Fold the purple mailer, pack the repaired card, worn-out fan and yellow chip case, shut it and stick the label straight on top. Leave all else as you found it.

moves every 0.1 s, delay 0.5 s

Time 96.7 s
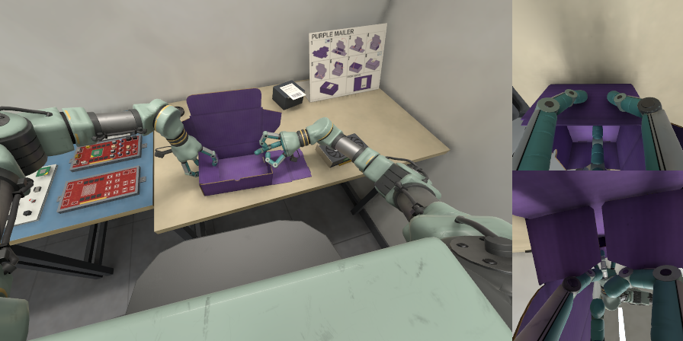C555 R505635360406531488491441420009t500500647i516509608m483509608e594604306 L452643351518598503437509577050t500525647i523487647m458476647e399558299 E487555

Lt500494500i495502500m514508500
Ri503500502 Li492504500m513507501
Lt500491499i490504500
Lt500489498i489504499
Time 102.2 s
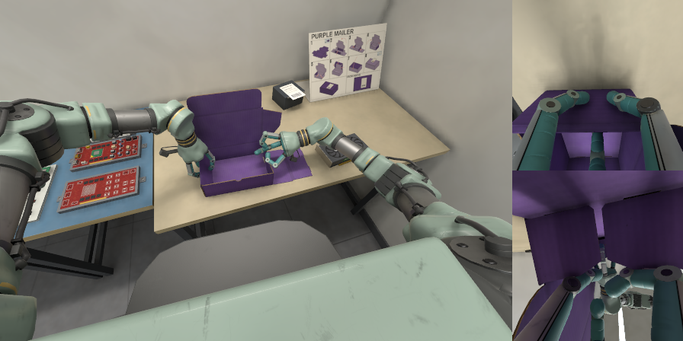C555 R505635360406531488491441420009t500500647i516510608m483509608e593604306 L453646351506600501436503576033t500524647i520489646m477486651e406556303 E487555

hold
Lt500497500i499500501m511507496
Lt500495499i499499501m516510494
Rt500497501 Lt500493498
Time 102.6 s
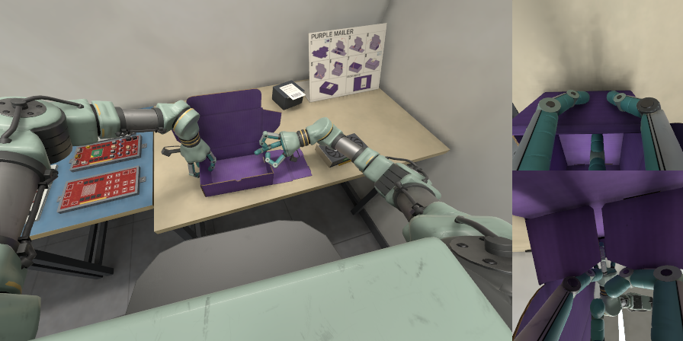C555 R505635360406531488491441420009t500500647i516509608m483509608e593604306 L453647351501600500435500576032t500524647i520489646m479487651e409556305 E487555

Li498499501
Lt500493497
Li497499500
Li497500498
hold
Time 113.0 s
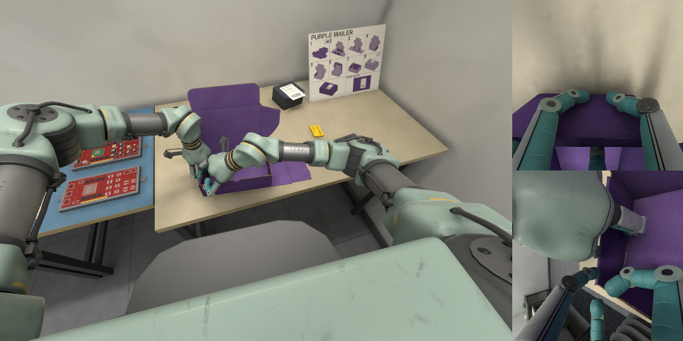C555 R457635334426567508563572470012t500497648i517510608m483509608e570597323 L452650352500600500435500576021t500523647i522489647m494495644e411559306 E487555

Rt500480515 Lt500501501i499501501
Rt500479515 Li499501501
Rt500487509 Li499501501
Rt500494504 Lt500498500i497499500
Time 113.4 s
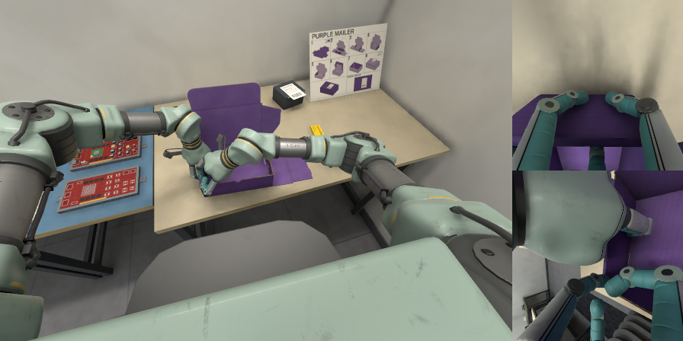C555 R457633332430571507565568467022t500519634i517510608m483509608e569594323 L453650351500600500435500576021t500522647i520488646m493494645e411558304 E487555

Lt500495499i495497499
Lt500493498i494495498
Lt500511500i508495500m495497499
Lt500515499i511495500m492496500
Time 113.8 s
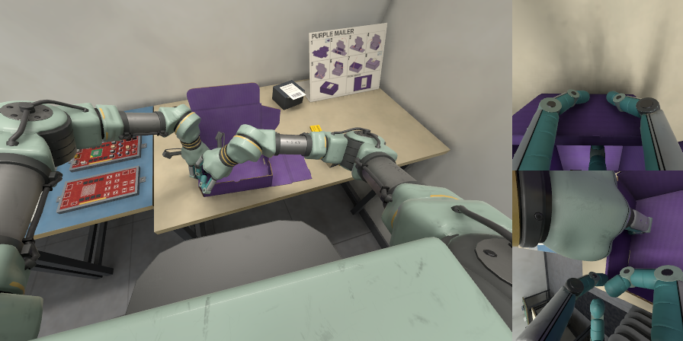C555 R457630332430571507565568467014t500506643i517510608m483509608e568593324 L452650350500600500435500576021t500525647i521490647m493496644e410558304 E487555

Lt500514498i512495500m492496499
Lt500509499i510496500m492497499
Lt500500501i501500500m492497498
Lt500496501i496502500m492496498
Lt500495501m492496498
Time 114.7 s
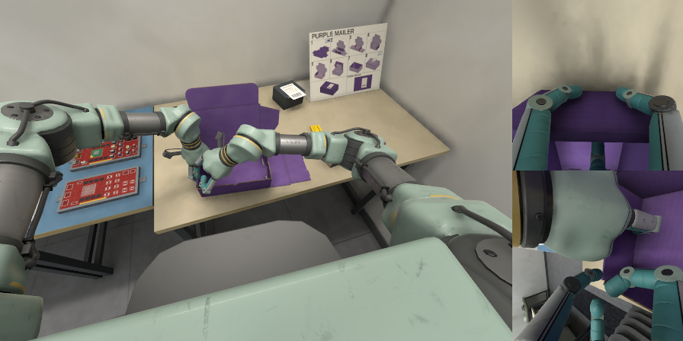C555 R457630332430571507565568467010t500500647i517510608m483509608e568593324 L453650350500600500436500576048t500539647i534485647m483491643e410558304 E487555

Lm508504503
Lt500500499i496500499m508505502
Lt500504499i499498498m510507500
hold
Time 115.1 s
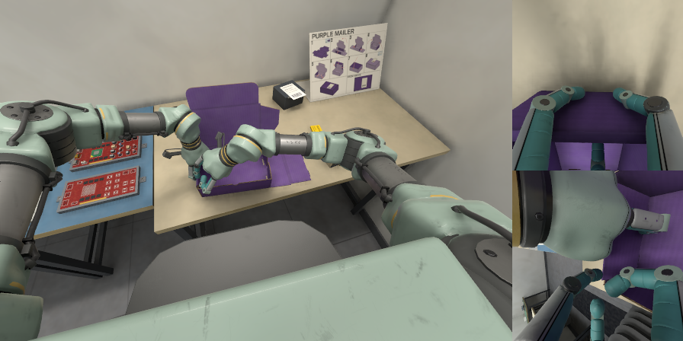C555 R457630332430571507566568467010t500500647i517510608m483509608e568593324 L452650350500600500435500576049t500534648i529487648m472484642e410558304 E487555

Lt500503500i504498499m503502496
Lt500502501i504497499m498499497
L500498498i504496499m495498497
Lt500500502m498499497
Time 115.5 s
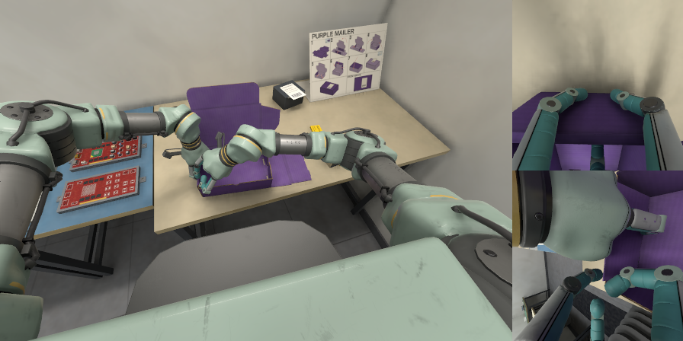C555 R457630332430571507566568467010t500500647i517510608m483509608e568593324 L453650350500600500436500576043t500531648i525489649m473485647e410558304 E487555

Lt500499501i501498500m502502496
L500498498t500498500i498501501m508505496
Lt500498499i497502501m512507497
Lt500498498m510505501
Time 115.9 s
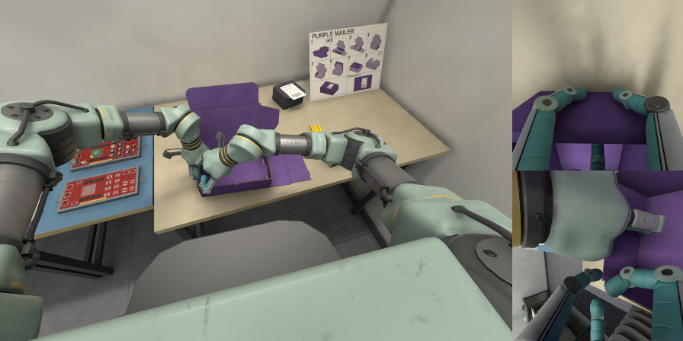C555 R457630332430571507565568467010t500500647i517510608m483509608e568593323 L453650350500600500436500576047t500535647i528488647m475486646e410558304 E487555

Lt500497497i495503500
Lt500497497i494504500m508503502
Lt500496497i492504499m505501502
Lt500497499m503499502
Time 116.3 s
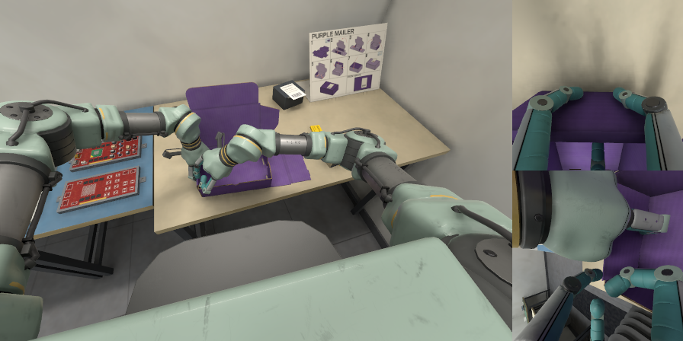C555 R457630332430571507565568467010t500500647i517510608m483509608e568593323 L453650350500600500436500576050t500535649i531485647m474486642e410558304 E487555

Lt500497501i493501498m499497500
Lt500490501i491499498m508504501
Lt500488502i486498496m516510492
Lt500488501i482498494
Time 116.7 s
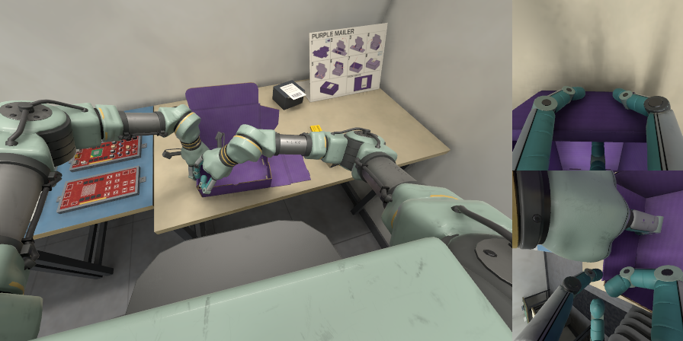C555 R457630332430571507565568467010t500500647i517510608m483509608e568593323 L453650350500600500435500576043t500534646i528488648m480489644e410558304 E487555

Lt500485500i479499493
Lt500482496i478501492m514508492
Lt500483493i481503492
Lt500491492i485506493
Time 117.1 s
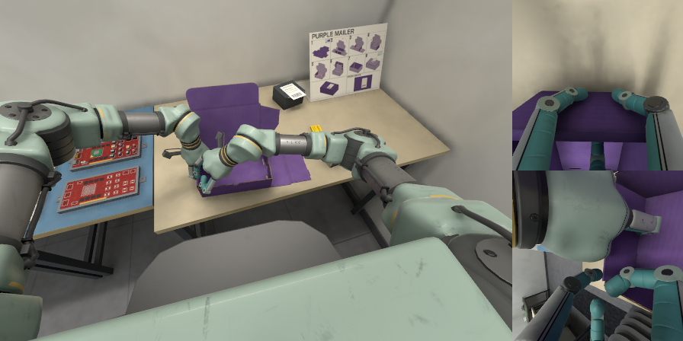C555 R457630332430571507566568467010t500500647i517510608m483509608e568593324 L452650350500600500435500576039t500531647i525489648m479488647e410557304 E487555

Lt500503495i490509495
hold
hold
hold
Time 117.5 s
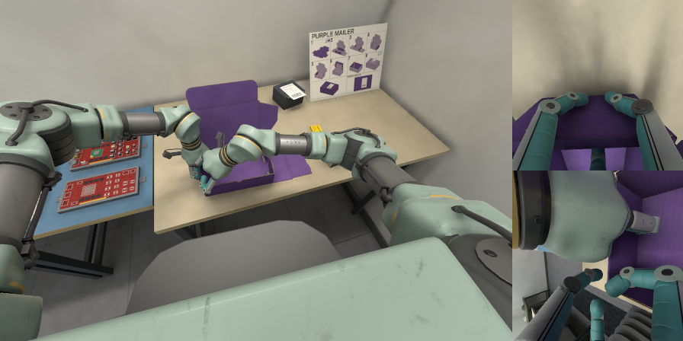C555 R457630332430571507565568467010t500500647i517510608m483509608e568593323 L453650350500600500436500576026t500520649i517485646m480491646e410558304 E487555

Lt500502503i507496502
Lt500503505i512492504
Lt500502505i516489504
Lt500503505i513487504
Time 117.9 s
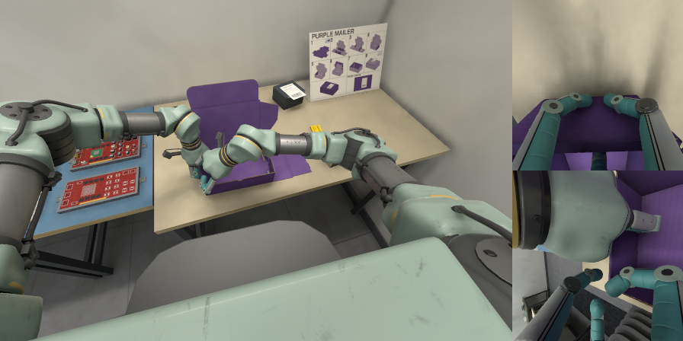C555 R457630332430571507565568467010t500500647i517510608m483509608e568593323 L453650350500600500436500576023t500520644i515491645m479494645e410558304 E487555

Lt500501502i504488502m509505496
Lt500498499i492494500m514507494
Lt500498495i488498499
Lt500503496i489500499
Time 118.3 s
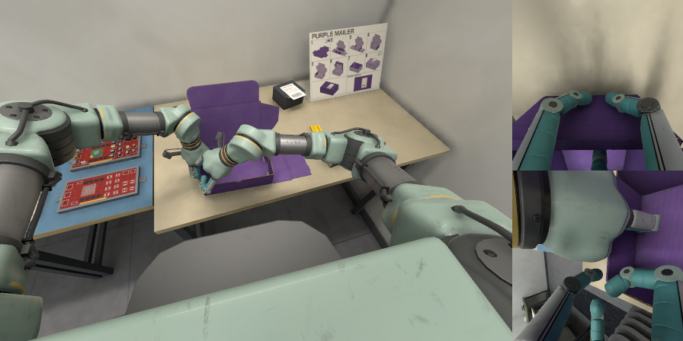C555 R457630332430571507565568467010t500500647i517510608m483509608e568593323 L453650350500600500435500576027t500523647i520491646m481493645e410558304 E487555

Lt500504496
Lt500500495m512505494
Lt500493495m513503494
Lt500488496i492500498
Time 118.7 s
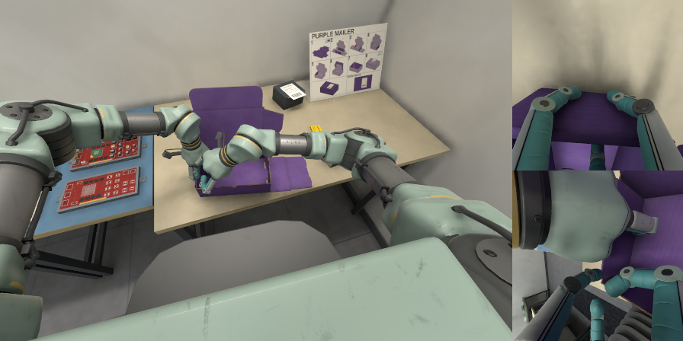C555 R457630332430571507565568467010t500500647i517510608m483509608e568593323 L453650350500600500435500576036t500525650i531481650m486491645e410558304 E487555

hold
hold
Lt500494498m511506494
Li494500499m511507494
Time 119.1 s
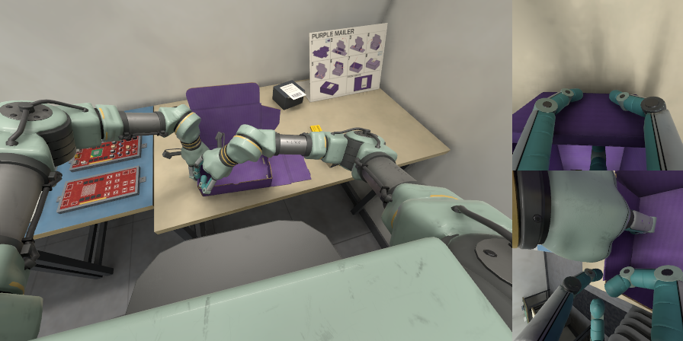C555 R457630332430571507566568467010t500500647i517510608m483509608e568593323 L453650350500600499436500577034t500529645i528482650m487495645e410558304 E487555

Lt500495498i495500499
Li495499499
hold
R500500499 Li496498499
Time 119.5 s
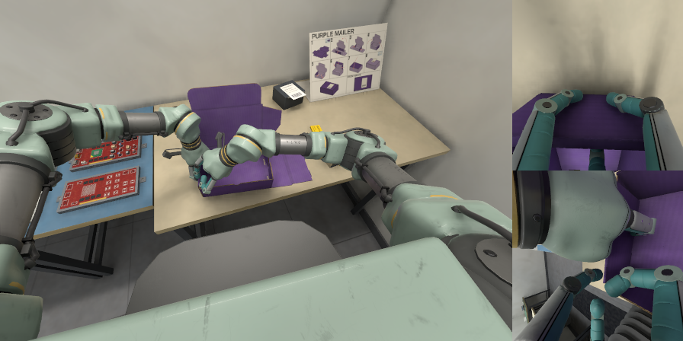C555 R457630332430571507566568467010t500500647i517510608m483509608e568593323 L453650350500600499435500576030t500523644i526481649m489492645e410558304 E487555

R499505499500501500500
R499511500
R501514500500502500500 L500499499
R503514500500501500500 L500500499
R505513500 L500501499
R506513500 L500501498
hold
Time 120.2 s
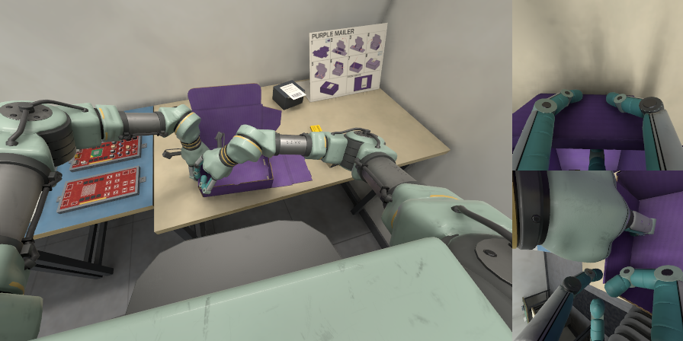C555 R457630332430571507565568467010t500500647i517510608m483509608e568593323 L453650350500600500435500576031t500523644i527480649m489492645e410558304 E487555

Rt500505498
hold
hold
R504513501t500508496 L500501499
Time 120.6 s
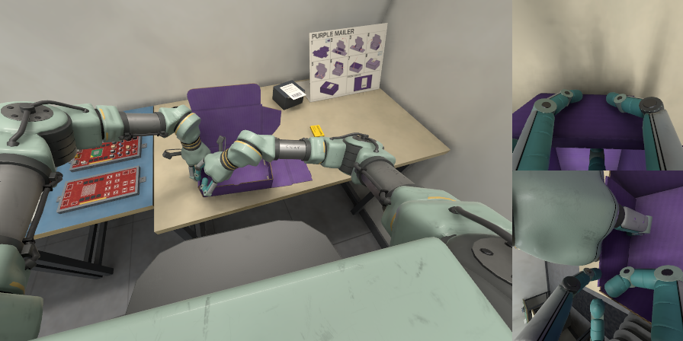C555 R457634332429570508565569467011t500498648i517510608m483509608e568596322 L452650350500600500435500576031t500523644i527480649m489492645e410558304 E487555

R505516501t500509496 L500502499
R506517501t500510495
hold
hold
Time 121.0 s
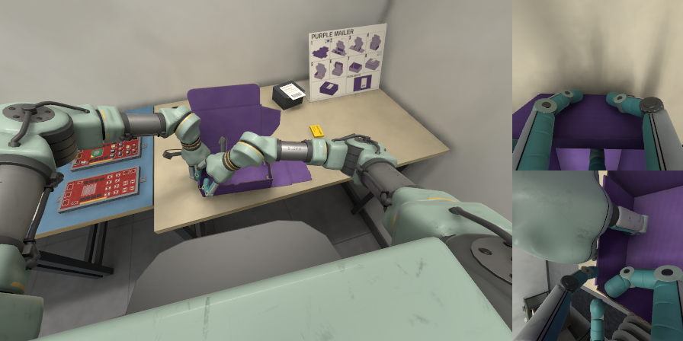C555 R457635333429569508564570467014t500494649i517510608m483509608e569596322 L452651351500600500436500576030t500523644i526481649m489492645e410558305 E487555

Rt500514493
Rt500516493
Rt500517492
Rt500518492 Lm515510490
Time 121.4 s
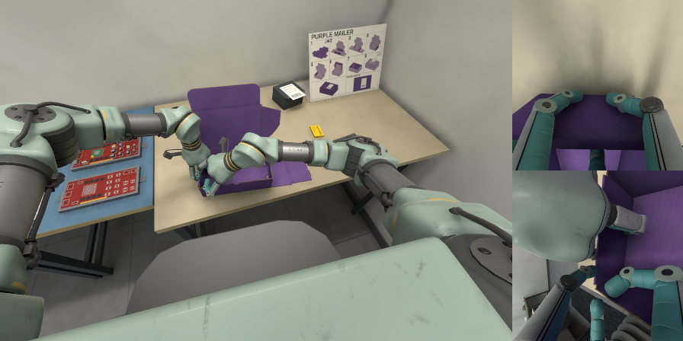C555 R458635333428569508563571468015t500491650i517510608m483509608e570597322 L452651351500600500436500576030t500523644i526481649m489493644e410559305 E487555

Rt500519491
Rt500520490
Rt500521489
Rt500522488 Lm513508491
Rt500523488
R504516501t500524487
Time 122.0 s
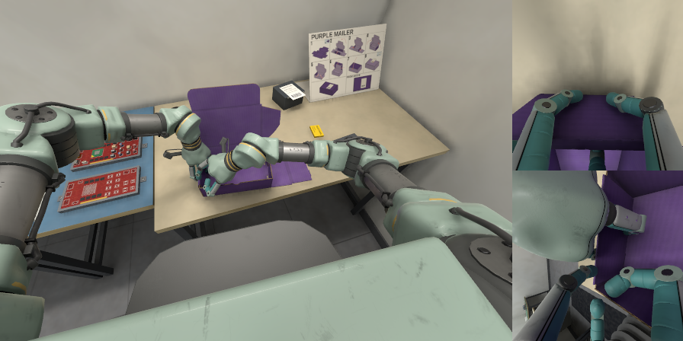C555 R458635333427568508563571468015t500492650i517510608m483509608e570597322 L452651351500600500436500576029t500523644i526481649m490493644e411559306 E487555

Rt500525486
Rt500526484
Rt500526484
Rt500526483
Rt500527482
hold
Rt500528481
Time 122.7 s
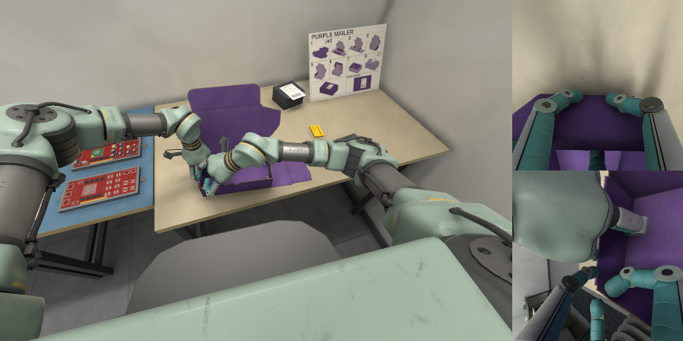C555 R458635333427568508563571468013t500495649i517510608m483509608e570597322 L452651351500600500436500576028t500523644i526481649m491494644e411559306 E487555

hold
R507520500t500528480 L500502499
R509523500t500528479 L500504499
R510525500t500529479 L500506499
R510527500t500529478 L500506499
R510529501 L500506499
R510530501t500530477 L500505499
R510530501
hold
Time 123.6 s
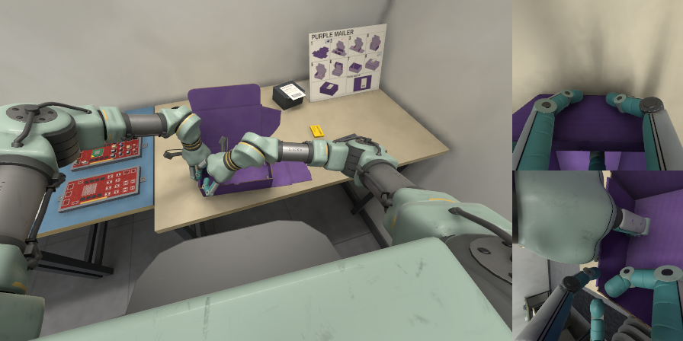C555 R457635333427568509562572469012t500497649i517510608m483509608e570597322 L452651351500600500436500576028t500523644i526481649m491494643e411559306 E487555

hold
R505520501t500531477 L500504499
R501512500 L500503499
R498505500 L500501499
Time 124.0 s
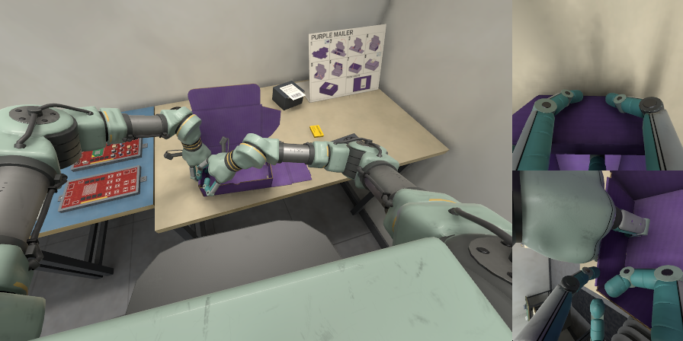C555 R457635334426566509561573470013t500495649i517510608m483509608e571598322 L452652352500600500436500576026t500522643i526481649m492495642e411560306 E487555

R498498499t500530477 L500500499
R499490497t500528477
R502484496t500524480 L500499498
R503486496t500518484
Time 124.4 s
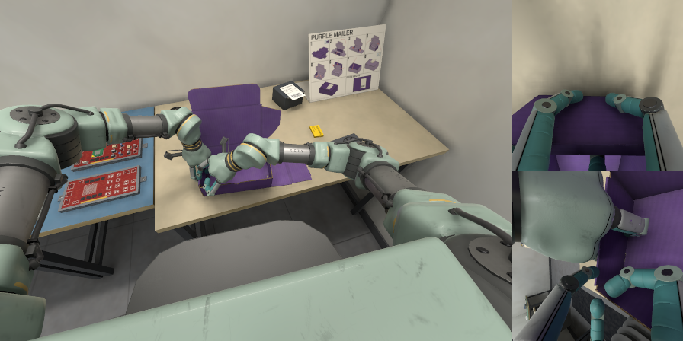C555 R457635334426567509562573469013t500495649i517510608m483509608e571598322 L452652352500600500435500576026t500522643i526481649m492495642e411560306 E487555

Rt500494507
Rt500479518
R499497498t500478517
Rt500485510
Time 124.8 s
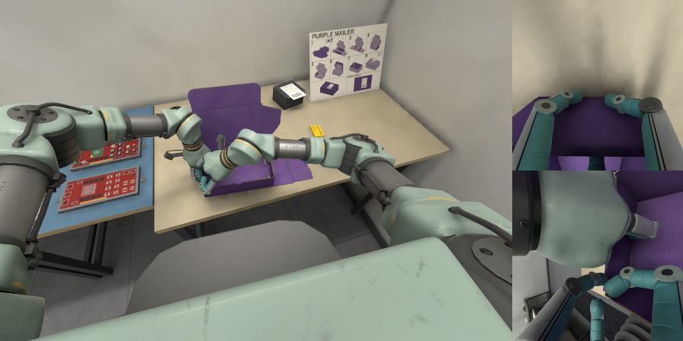C555 R456633333429570508564569467019t500514637i517510608m483509608e568596322 L453652350500600500435500576026t500520643i525479649m492493642e411559304 E487555

Rt500492505
R500499499
hold
hold
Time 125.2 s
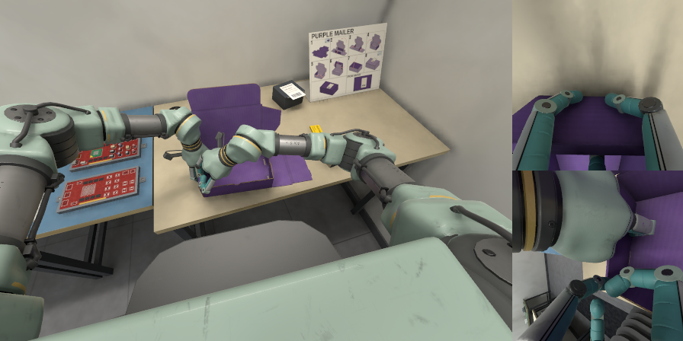C555 R456630332430571508565568466018t500512639i517510608m483509608e567593323 L452652350500600500435500576026t500521643i526480649m492494642e410559304 E487555

R499500499
hold
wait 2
Lt500507500i503505497m497498499
Lt500512500i508506497m492496499
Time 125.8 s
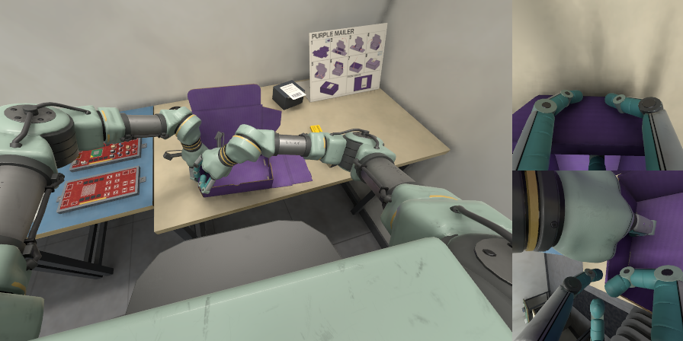C555 R456630332430571508565568466010t500500647i517510608m483509608e567593323 L452652350500600500435500576026t500521643i526480649m492494642e410559304 E487555

Lt500515500i512506497m492495499
Lt500513500i504502498m493495498
Lt500500501i497498500m493494498
Lt500493501i493497501m493495498
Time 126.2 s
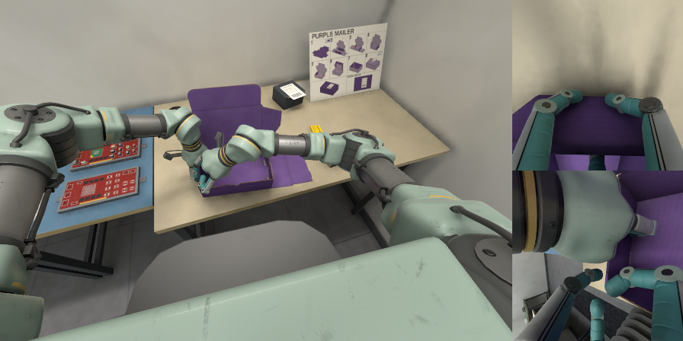C555 R456630332430571508565568466010t500500647i517510608m483509608e567593323 L452652350500600500435500576026t500521643i526480649m492494642e410559304 E487555

Lt500490500m493495498
Lt500488499i495498501m490494500
Lt500486497i494499500m490495501
Lt500486497i497500500m492498504
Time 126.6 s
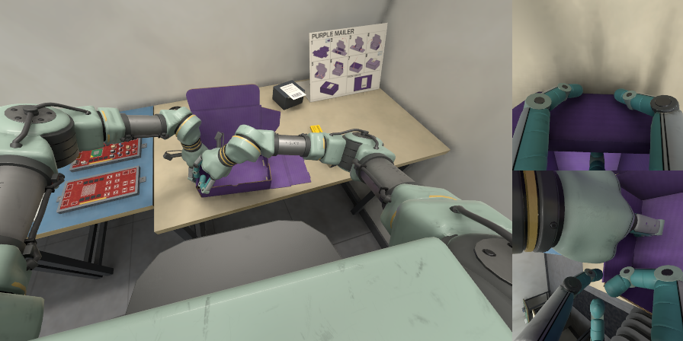C555 R456630332430571508565568466010t500500647i517510608m483509608e567593323 L452652350500600500435500576046t500537643i534487645m483489640e410559304 E487555

Lt500491497i500501500m501504504
Lt500500499i502501500m506507503
Lt500510500m507507502
hold
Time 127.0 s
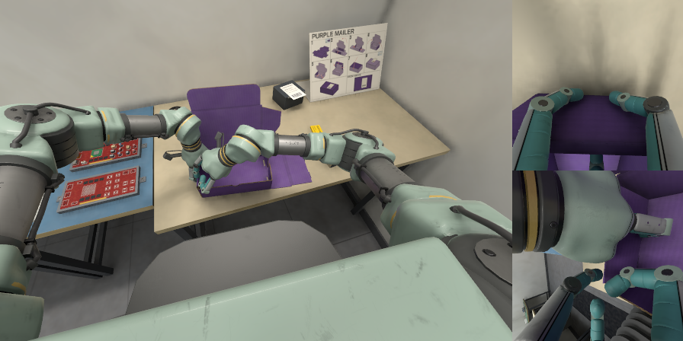C555 R456630332430571508565568466010t500500647i517510608m483509608e567593323 L452652350500600500435500576044t500526644i528483647m474482639e410559304 E487555

hold
L501495497500501500500t500504503
L502491496t500503504
L503487495500502500500t500502505
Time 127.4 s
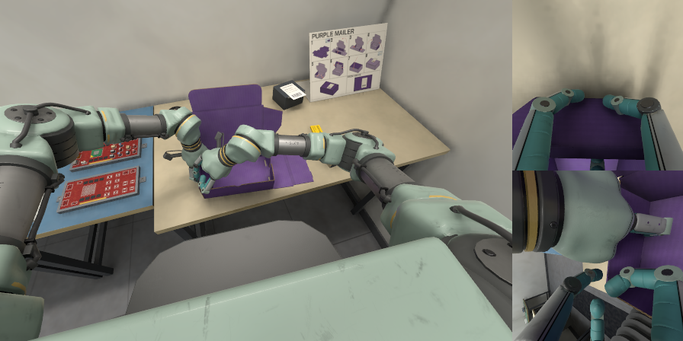C555 R456630332430571508565568466010t500500647i517510608m483509608e567593323 L452652350500600500435500576039t500519642i527484647m471483643e410559304 E487555

L503487494501502500500t500499502m504502500
L502489495501502500500t500496499m505504500
Lt500493495m506505500
Lt500492492
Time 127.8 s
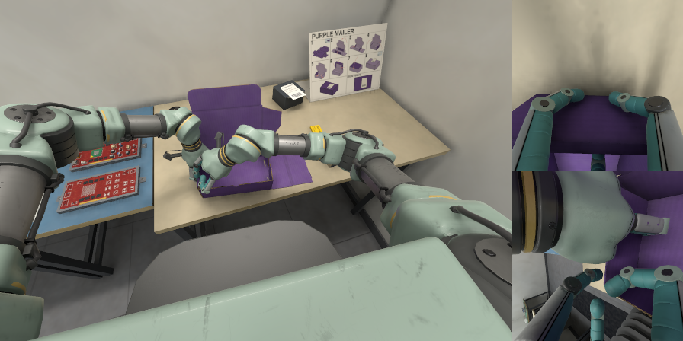C555 R456630332430571508565568466010t500500647i517510608m483509608e567593323 L453651350500600500436500577043t500528643i527484647m473487644e410559304 E487555

Lt500494491
Lt500495492
Lt500499497
Lt500491504i492504500m509502502
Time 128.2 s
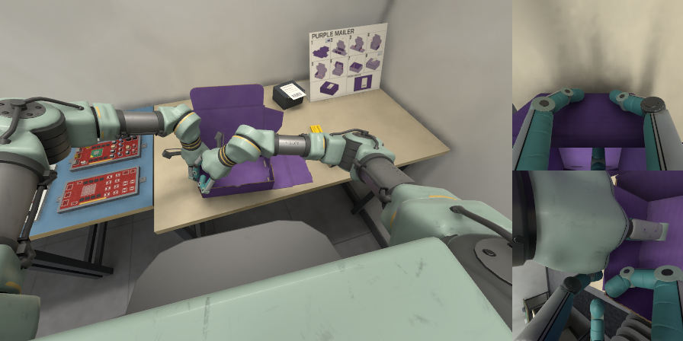C555 R456630332430571508565568466010t500500647i517510608m483509608e567593323 L453648348500600500438500578042t500528646i528484647m475488645e409556304 E487555

Lm509503501
Lm509503500
Lm508506497
L501499499t500497499
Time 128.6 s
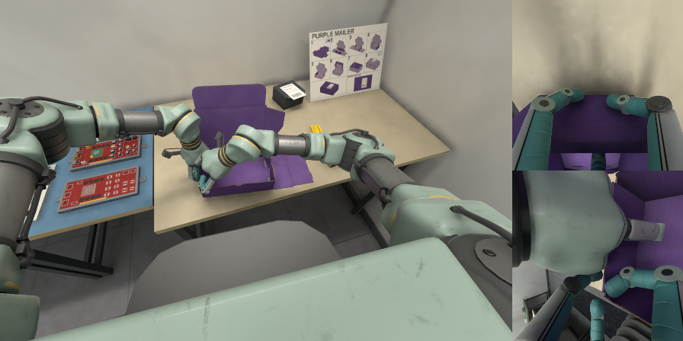C555 R456630332430571508565568466010t500500647i517510608m483509608e567593323 L453648348500600500438500578037t500523637i528484647m477489645e409556304 E487555

hold
hold
hold
hold
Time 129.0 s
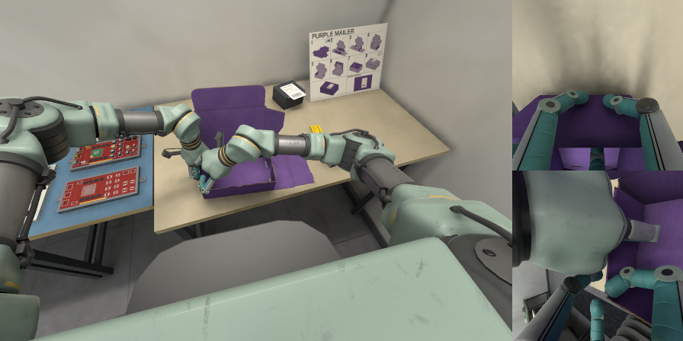C555 R456630332430571508565568466010t500500647i517510608m483509608e567593323 L453648348500600500438500578027t500517643i520488647m480487649e409556304 E487555

hold
Lm512508497
Lm513509496
Lm512508496
hold
Lm509506496
hold
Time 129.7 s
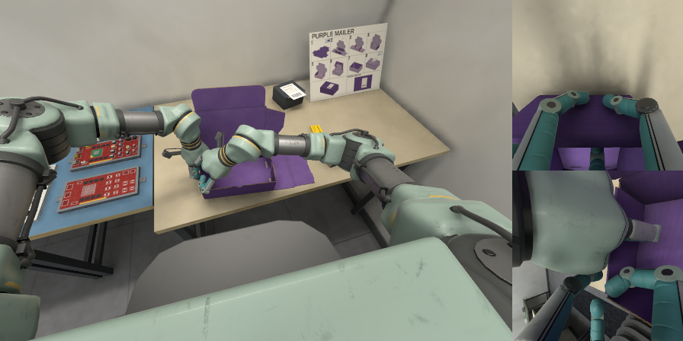C555 R456630332430571508565568466010t500500647i517510608m483509608e567593323 L454648348500600500438500578026t500517643i520488647m480488648e409556304 E487555

Lm508507496
hold
hold
Lm515510493
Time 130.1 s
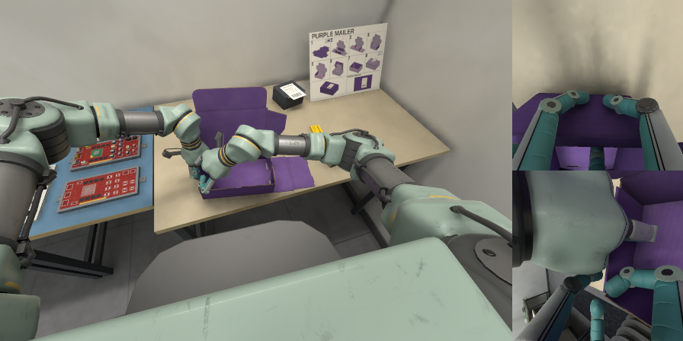C555 R456630332430571508565568466010t500500647i517510608m483509608e567593323 L454648348500600500438500578024t500517643i520489647m484489649e409556304 E487555

Li499500499m516511491
hold
Lm513509492
hold
Li497499500
Li496498500
hold
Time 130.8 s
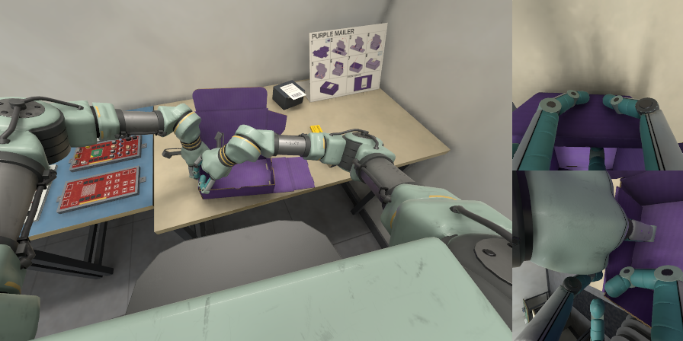C555 R456630332430571508565568466010t500500647i517510608m483509608e567593323 L454648348500600500438500578022t500518643i520489647m486490648e409556304 E487555

hold
R502501494500505500500
R502503490501509500500
R502506490501509500500
R501508493
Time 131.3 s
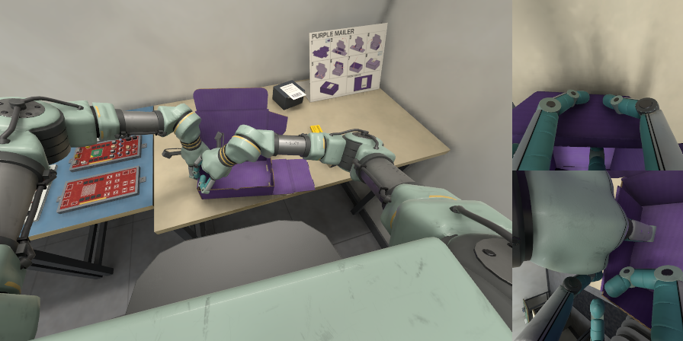C555 R456630332430571508565568466010t500500647i517510608m483509608e567593323 L454648348500600500438500578022t500517643i520489647m487491648e409556304 E487555

R502510497
R503512498 L500500499
R505513500 L500500499
R506512501t500501499 L500500499
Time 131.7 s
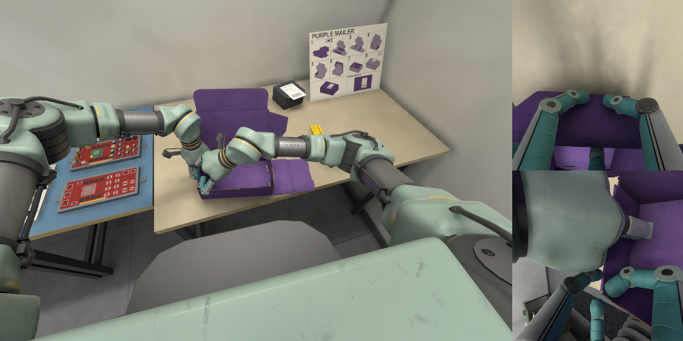C555 R456631331430571511564568464010t500500647i517510608m483509608e567595322 L454648348500600500438500578022t500517643i520489647m487491648e409556304 E487555

R506511500
R504509500499501499500t500506497 Li500500499
Rt500506497
Rt500507497 L500497498i500499499
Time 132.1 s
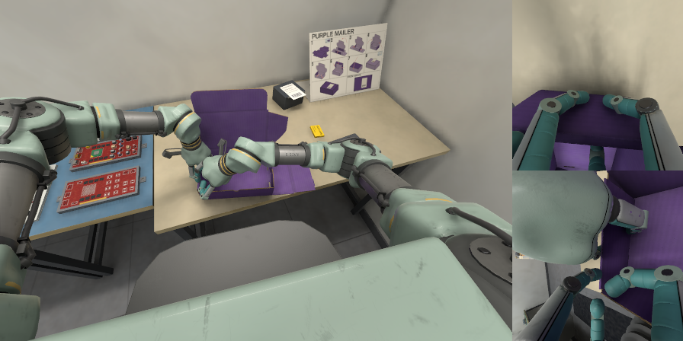C555 R457634330431571515562568461010t500499647i517510608m483509608e567598321 L454648349500600501438500578022t500517643i520489647m487491648e409556304 E487555

Rt500508496 Li499498500
Rt500512495 Li498497500
Rt500513494 Lm516509490
Rt500514494 Li497496501
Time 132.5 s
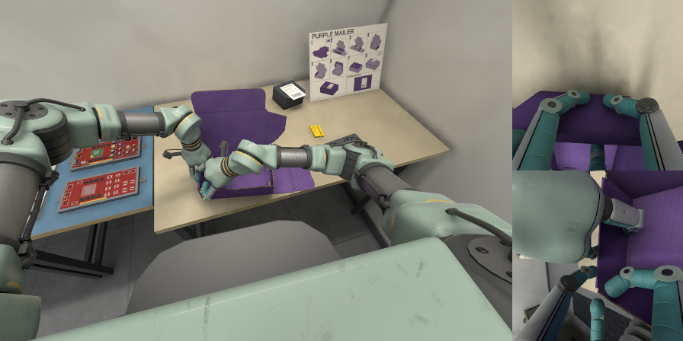C555 R457635330430570515561569462014t500493649i517510608m483509608e569599320 L453649349500600500438500578021t500518643i520489647m487492647e409557304 E487555

Rt500512494
Rt500513494 Li497496501
Rt500514493
Rt500515492 Li497496500
